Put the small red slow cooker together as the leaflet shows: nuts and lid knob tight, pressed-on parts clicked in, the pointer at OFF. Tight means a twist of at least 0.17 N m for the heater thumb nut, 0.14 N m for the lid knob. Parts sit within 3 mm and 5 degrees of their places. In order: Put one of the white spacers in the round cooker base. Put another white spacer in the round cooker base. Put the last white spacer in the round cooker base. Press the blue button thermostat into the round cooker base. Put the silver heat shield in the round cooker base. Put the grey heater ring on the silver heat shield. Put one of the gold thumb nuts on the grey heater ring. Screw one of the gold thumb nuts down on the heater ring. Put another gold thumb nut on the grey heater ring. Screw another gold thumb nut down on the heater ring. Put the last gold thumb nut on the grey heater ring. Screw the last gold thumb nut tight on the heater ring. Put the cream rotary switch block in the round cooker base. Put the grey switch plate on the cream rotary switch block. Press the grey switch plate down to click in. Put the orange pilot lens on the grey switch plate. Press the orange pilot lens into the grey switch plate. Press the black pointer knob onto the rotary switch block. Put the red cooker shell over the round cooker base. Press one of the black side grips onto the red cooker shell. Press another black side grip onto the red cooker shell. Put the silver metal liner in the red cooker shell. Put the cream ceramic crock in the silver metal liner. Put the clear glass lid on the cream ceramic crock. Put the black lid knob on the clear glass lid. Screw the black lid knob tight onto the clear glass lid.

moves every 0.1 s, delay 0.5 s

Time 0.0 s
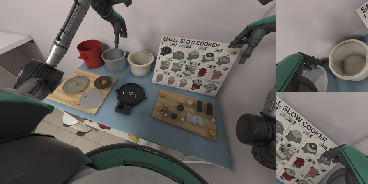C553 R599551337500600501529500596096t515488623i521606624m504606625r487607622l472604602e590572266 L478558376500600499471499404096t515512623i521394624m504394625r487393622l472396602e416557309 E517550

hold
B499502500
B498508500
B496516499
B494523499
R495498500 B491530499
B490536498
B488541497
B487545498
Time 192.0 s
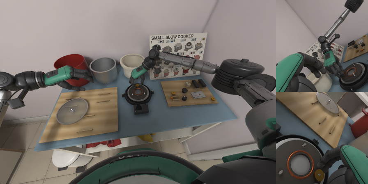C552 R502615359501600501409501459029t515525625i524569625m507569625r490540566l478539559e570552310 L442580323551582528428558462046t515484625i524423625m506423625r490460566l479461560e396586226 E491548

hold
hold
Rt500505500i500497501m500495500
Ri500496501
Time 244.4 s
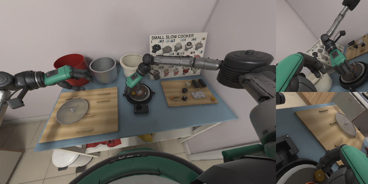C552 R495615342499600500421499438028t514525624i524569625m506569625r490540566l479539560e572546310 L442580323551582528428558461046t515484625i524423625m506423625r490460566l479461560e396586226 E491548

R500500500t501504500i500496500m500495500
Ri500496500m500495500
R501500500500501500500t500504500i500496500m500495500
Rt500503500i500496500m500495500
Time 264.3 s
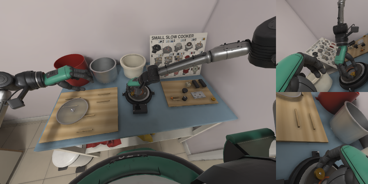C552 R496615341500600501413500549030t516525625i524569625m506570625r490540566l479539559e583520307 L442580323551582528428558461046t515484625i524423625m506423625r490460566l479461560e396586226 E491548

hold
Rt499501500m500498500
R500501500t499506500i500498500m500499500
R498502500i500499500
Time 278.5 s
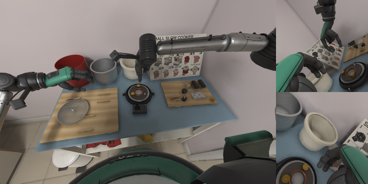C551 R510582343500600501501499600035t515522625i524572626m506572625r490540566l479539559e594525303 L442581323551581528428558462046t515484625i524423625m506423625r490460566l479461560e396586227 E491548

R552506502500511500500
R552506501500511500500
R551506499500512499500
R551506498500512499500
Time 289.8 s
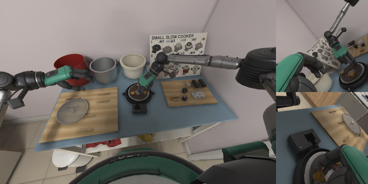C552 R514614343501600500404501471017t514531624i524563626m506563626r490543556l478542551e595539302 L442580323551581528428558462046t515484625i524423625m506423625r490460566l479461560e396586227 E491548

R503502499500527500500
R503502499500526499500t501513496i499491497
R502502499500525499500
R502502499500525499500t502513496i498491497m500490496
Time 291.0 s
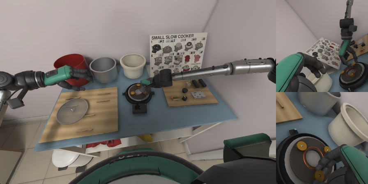C552 R515615342499600500466500594017t516532624i524564626m506563626r490543556l478542551e600534299 L442580323551582528428558462046t515484625i524423625m506423625r490460566l479461560e396586226 E491548

R501500498500524499500
R501500499500519499500e483505505
R501500499500518499500
R501500499499518499500
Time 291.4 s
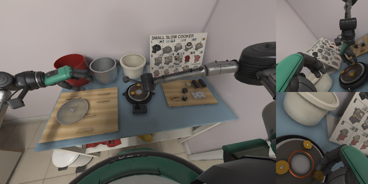C552 R515615342499600501544500590017t517531624i524563625m506562626r490543556l478542551e584540308 L442580323551582528428558461046t515484625i524423625m506423625r490460566l479461560e396586226 E491548

R500500499499524500500
R500500499500538500500e476510504
R500499499500541500500e474502505
R500499499500525500500
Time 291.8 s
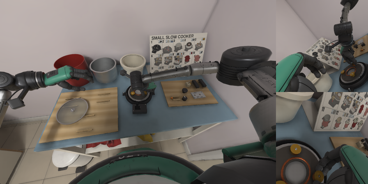C552 R514615342500600502571499571017t515530624i524563625m506562625r490543556l478542551e577543310 L442580323551582528428558462046t515484625i524423625m506423625r490460566l479461560e396586226 E491548

hold
hold
R498499500t500513497i499494498m500495498
R496500501500498500500t500505499i500497499m500498499
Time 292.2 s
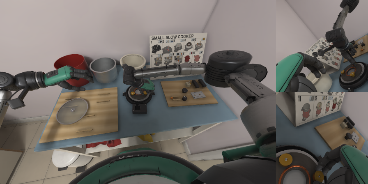C552 R514615342500600501596500529017t515530624i524563625m506562625r490543556l478542551e568546311 L442580323551582528428558461046t515484625i524423625m506423625r490460566l479461560e396586226 E491548

R497500501500497500500t500499500i500501500m500499500
R498499501500493501500t500498500m500500499
R498500501500474501500t500497500i499501500m500501500e513489500
R499500501500455500500t500497500i500501500
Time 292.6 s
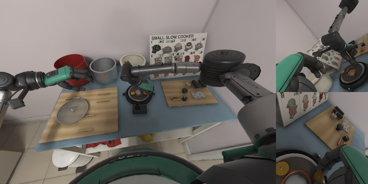C552 R514615342500600501598500522017t515530624i524563625m506562625r490543556l478542551e566546312 L442580323551582528428558461046t515484625i524423625m506423625r490460566l479461560e396586226 E491548

R500499500500446500500t500496500i500503500m500502500
R501499500500444500500m500502499e539480491
R502499499500444500500
R502500499500444500500m500502500r500499502l500499501e543482482
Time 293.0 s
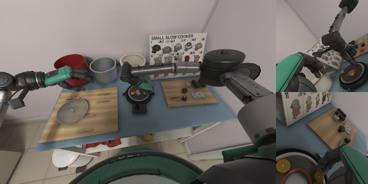C552 R514615342500600501592500539021t515529624i524565626m506566626r490543556l478542551e568544312 L442580323551582528428558461046t515484625i524423625m506423625r490460566l479461560e396586226 E491548

R501500500500445501500i500501500m500501500r500500504l501497503
R501499500499445501500r500499504l500499504
R502500500499446501500l500499503e529486480
R502500500499449501500r500497504l500500502
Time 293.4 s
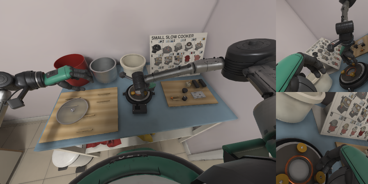C552 R514615342500600500535499594028t514525624i524568626m506568625r490543556l478542551e584536308 L442580323551581528428558461046t515484625i524423625m506423625r490460566l479461560e396586226 E491548

R501499501500460501500r500498504l500501503
R500499502500473502500r500499504l500501503e495477501 Le500500501
R501499501500479501500l501500502
R501499501500481500500r500500502e487479505
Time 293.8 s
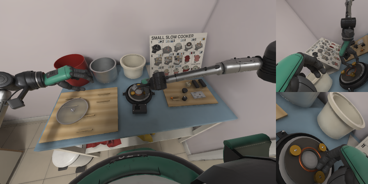C552 R514615342501600500455501589029t514525624i524569626m506569625r490542560l478540555e599530300 L442580323551582528428558462046t515484625i524423625m506423625r490460566l479461560e396586227 E491548

R501499502500482500500l501499501e493494503
R500500502500481500500
R500501500499476500500e513531496
R500499499499472500500l500499501e514542495
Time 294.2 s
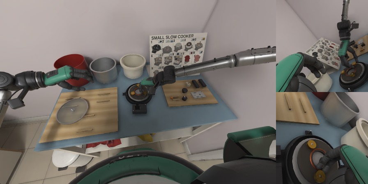C552 R514615342500600500419500558029t514525624i524569626m506569625r490540565l478540558e598521299 L442580323551582528428558461046t515484625i524423625m506423625r490460566l479461560e396586226 E491548

R501499500500471501500e507539497
R500500501500467501500
R499499501500457501500
R499500501500449500500
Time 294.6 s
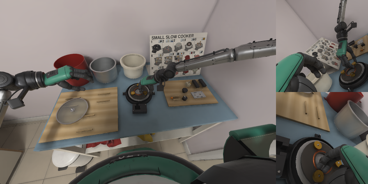C552 R514615343501600500405501532029t514525624i524569626m506569625r490540566l479540559e598524299 L442580323551581528428558462046t515484625i524423625m506423625r490460566l479461560e396586227 E491548

R499500501500445500500
R499500500500451500500
R499499500500472500500
R500499500500490499500
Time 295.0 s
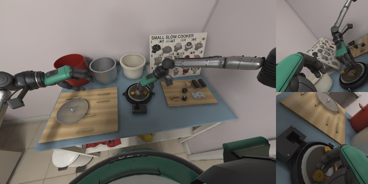C552 R514615343500600500402500480029t514525624i524569626m506569625r490540566l478539560e596538301 L442580323551582528428558462046t515484625i524423625m506423625r490460566l479461560e396586227 E491548

R501500500
hold
Rt501503500i500496500m500496500
R500500500t501504500i500494500m500495500
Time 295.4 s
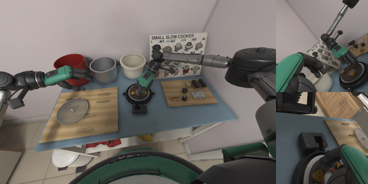C552 R514614343499600500434500425029t514525624i524569626m506569625r490540566l478539560e583543307 L442580323551582528428558461046t515484625i524423625m506423625r490460566l479461560e396586226 E491548

R501500499500501500500t500504500i500494500m500495500
Rt500504500i500499500m500495500
R501500500500501500500t500503500m500499500
R501500500500501500500t500501500
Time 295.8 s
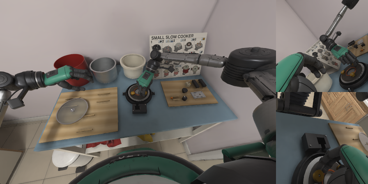C552 R514615343500600500435500424027t515525624i524568626m506568625r490540566l478539560e582543308 L442580323551582528428558462046t515484625i524423625m506423625r490460566l479461560e396586227 E491548

R501500500500503500500t500503499i499494499m500497499r500500499e502496500
R501500500500505500500t501509497i499491497m500493497r500500497l501501498
R501500500500513500500t502514495i499490497m500491496
R502501500500531500500t502514496r500500497l501501497
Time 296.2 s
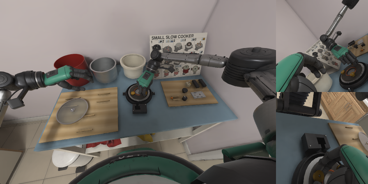C552 R514615343500600500434500425020t515530624i524565626m506564626r490540566l478539560e583543308 L442580323551582528428558462046t515484625i524423625m506423625r490460566l479461560e396586227 E491548

R502500500501547500500r500500497e539492480
R503500499501554500500r500500497l500500498
R503501499500553500500r500500497l500500498e529479482
R502501499500542500500r500500497l500500498
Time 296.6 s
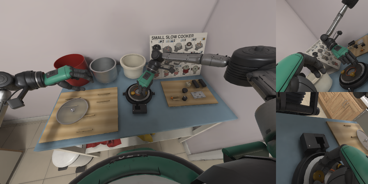C552 R515615343500600500427500432017t515531624i524563625m506563625r490540564l479539558e585542307 L442580323551581528428558462046t515484625i524423625m506423625r490460566l479461560e396586227 E491548

R502501499500533500500
R502501499500529500500t502512497r500501497l500501498
R502501498500528500500e503487497
R502501498500527500500e506502495
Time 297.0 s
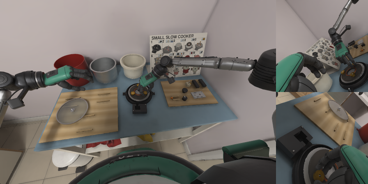C552 R515615343501600500400501498017t515532624i525563625m506563625r490540561l479540555e599536299 L442580323551581528428558462046t515484625i524423625m506423625r490460566l479461560e396586227 E491548

R502501498500528500500t502512496r500501499l500501498e509514493
R502501498501529500500
R502501499501532499500
R501501499500540499500i498490497r500502499
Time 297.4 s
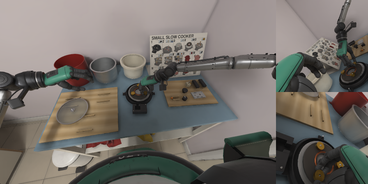C552 R515615343500600500409500542017t515532624i525563625m506563625r490541557l478541553e602529297 L442580323551581528428558462046t515484625i524423625m506423625r490460566l479461560e396586226 E491548

R501500499501548500500
R500500499501553500500e474515518
R500500499501555500500
R500500500501556499500e458514524
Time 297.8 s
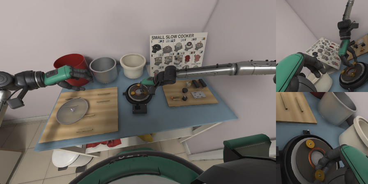C552 R515615342500600500435500576017t515532623i525564626m506564625r490541556l478542551e604535295 L442580323551582528428558461046t515484625i524423625m506423625r490460566l479461560e396586226 E491548

R500500500500556499500
R500499500500555499500e456517516
R499499500500554499500t501514496i498492498m500494498
R499500500500554499500e459506511
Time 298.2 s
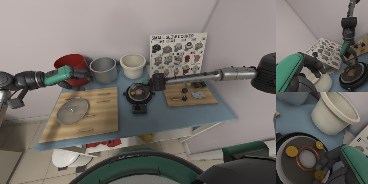C552 R515616342499600500504500600017t516531624i525563625m506563625r490543556l478542551e595542302 L442580323551582528428558462046t515484625i524423625m506423625r490460566l479461560e396586226 E491548

R500499500500549500500e464490511
R500499500500530499500
hold
R501499500500501500500t502512497i498494498m499495498
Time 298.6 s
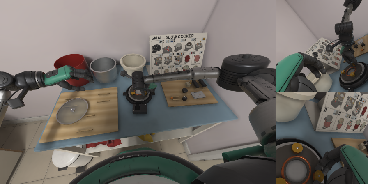C552 R515616342499600501576500564017t515530624i525562625m506562625r490543556l478542551e577550309 L442580323551582528428558462046t515484625i524423625m506423625r490460566l479461560e396586226 E491548

Rt501510498m499496499
R500499500t501507498i499496499m500497499e500496501
R498499500t500503500i500499500m501499500e498494502
R497499501500499500500t500500499i501501500m501501500e497493502
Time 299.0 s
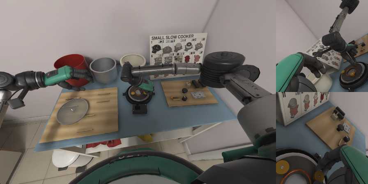C552 R515615342500600501597500523017t515530624i524562625m507562625r490543556l478542551e567548311 L442580323551582528428558461046t515484625i524423625m506423625r490460566l479461560e396586226 E491548

R498499501500497500500t500499500i500501500m500501500e497491502
R499499501500491500500t500498499i500501499m500501499e502490501
R499500500500473500500t500497500i500502500m500502499
R500500500500455501500t500497500i500504500m500503499e526483497
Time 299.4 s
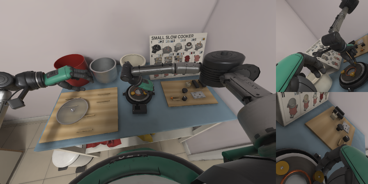C552 R514615342500600501597500523018t515530624i524563626m506563625r490543556l478542551e566546312 L442580323551582528428558461046t515484625i524423625m506423625r490460566l479461560e396586226 E491548

R501500499500446500500i500503500
R502499498500444500500i500502500m500502500
R502500499500445500500i500501500r500499502l500499501
R502500499500445500500r500498506l501498505
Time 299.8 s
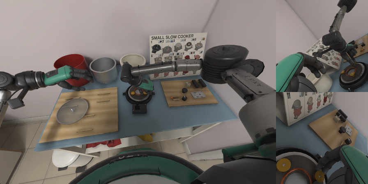C552 R514615342500600501591499541023t515528624i524565625m507566625r490543556l478542551e568542312 L442580323551582528428558462046t515484625i524423625m506423625r490460566l479461560e396586226 E491548

R502500500499445500500t500499501r500498504l501499504
R502500500499445501500r500497504l501499506e537487477
R502500500499446501500i499500500r500499505
R501500499499450501500l500499504e515480488
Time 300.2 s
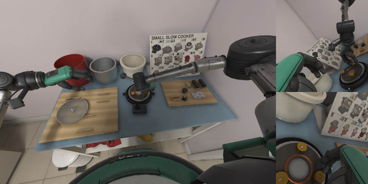C552 R514615342500600501532499595027t515526624i524568626m507568625r490543556l478541551e584535308 L442580323551581528428558462046t515484625i524423625m506423625r490460566l479461560e396586227 E491548

R501500501500461501500
R501500502500473501500
R501499501499479501500r500500501
R501500501499481501500e490483504
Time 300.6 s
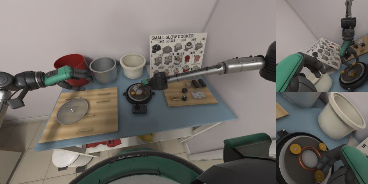C552 R515615342501600500453501588029t515525625i524569625m507569625r490539563l479539557e599529299 L442580323551581528428558462046t515484625i524423625m506423625r490460566l479461560e396586227 E491548

R501500502500481500500e496497502
R500500501500479500500e507518498
R500500500500476500500e512533496
R500500500500473500500e510538496
